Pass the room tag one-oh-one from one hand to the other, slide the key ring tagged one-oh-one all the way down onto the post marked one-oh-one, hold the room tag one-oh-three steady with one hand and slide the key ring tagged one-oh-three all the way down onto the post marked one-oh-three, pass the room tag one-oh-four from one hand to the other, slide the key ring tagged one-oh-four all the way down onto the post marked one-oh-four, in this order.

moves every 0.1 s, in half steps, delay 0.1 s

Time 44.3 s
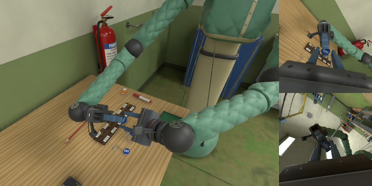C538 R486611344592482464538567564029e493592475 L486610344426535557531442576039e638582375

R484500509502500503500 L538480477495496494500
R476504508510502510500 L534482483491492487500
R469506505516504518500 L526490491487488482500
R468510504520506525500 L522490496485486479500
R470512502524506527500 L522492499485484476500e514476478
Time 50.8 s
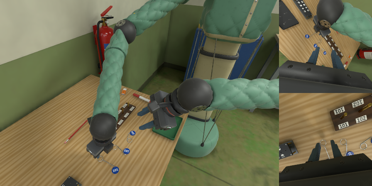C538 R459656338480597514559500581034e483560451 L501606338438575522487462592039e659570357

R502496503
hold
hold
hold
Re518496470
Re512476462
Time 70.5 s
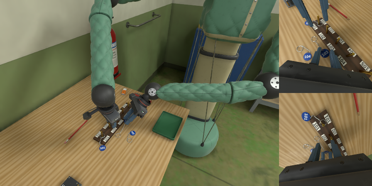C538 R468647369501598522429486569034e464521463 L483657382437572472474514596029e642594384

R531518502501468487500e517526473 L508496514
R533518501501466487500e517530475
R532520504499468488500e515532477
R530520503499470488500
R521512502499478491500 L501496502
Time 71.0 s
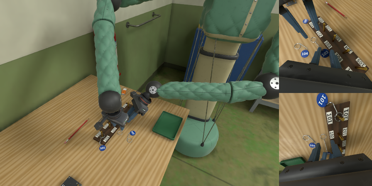C538 R477654370507597524408497540034e466527461 L484656385437572473474514596029e643595384

R514506502499486496500
R508500504500494497500
R505498504502498499500
R503496500
hold
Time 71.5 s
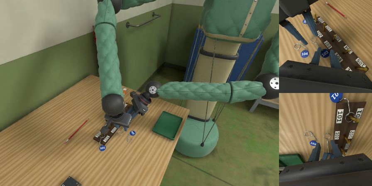C538 R479656370508597525405500531034e466528460 L484656386437572472474514596029e643595384

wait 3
R502496503
hold
hold
R501496502
hold
hold
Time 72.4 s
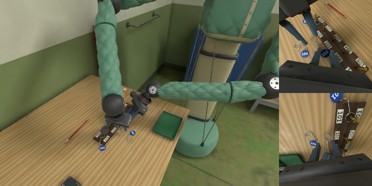C538 R479656370508597525405500531034e466528460 L484657386437572473474514596029e643595384

R504496505 L512496503
R505496506498502501500 L525496507
R509496509498506501500 L537498510e517496485
R511496512500508500500 L547498510e519482469
R513496515500510500500 L547496510e516470461
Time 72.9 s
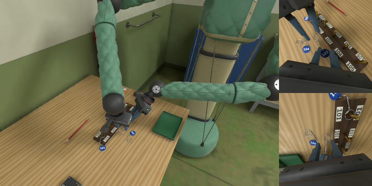C538 R480656372509597524406500535034e465528462 L491657387436572472474514596029e649594380

R516496518500514500500 L545496512e512464459
R517496520500516500500 L535496514e503464466
R516496523500516500500 L524498512e492468476
R515496521500516500500 L491498514e469480498
R515496521500516500500 L461496514e447488516
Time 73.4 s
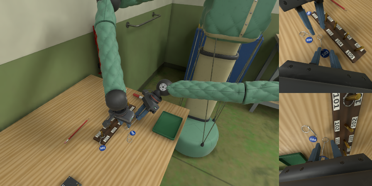C538 R484656376512597522411500546034e464527466 L498657390436572472474514596029e652588372

R513498518500512500500 L449496515e438494527
R511496515500510500500 L452496512e444494528
R510496510 L465496510
R506496505500504500500 L480494507
L491496501
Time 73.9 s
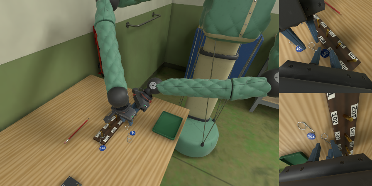C538 R486656380514597521416500554034e462527469 L486657393437572472474514596029e640586377

L497496502
hold
hold
hold
R502506499500504500500
R500516497500510500497
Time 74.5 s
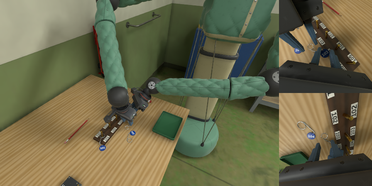C538 R486656380514597521417500555034e462527470 L484657393437572473474514596029e639586378

R500526497500512500500
R499526496500510500500e516526474
R502524499500506500500
R500512500 L502496503
R502506503 L502496503
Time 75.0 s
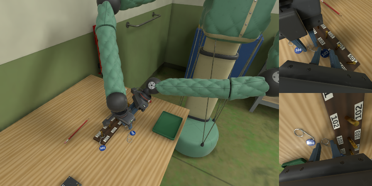C538 R486663379517597520422500562031e464531467 L484657393437572473474514596029e639586378

R501500502500500500489
hold
R504498499
R503486500
R501472502498502501500
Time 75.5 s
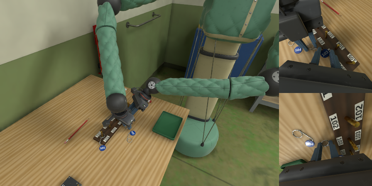C538 R485663379516596521422500562024e464531467 L484657393437572473474514596029e639586378

R494454509498510501500
R486442515500520500500
R476442522500526500500e487480527
R470454524500526500500e489482525
R464470529500528500500
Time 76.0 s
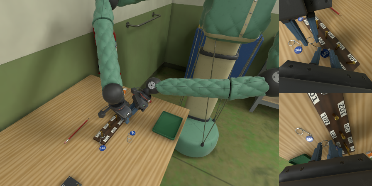C538 R481651382519597517432500573024e459523478 L484656393437572472474514596029e639585378

R459486532502526499500
R464494526502520499500
R479498518500514500500
R490496510
R497496507501502502500
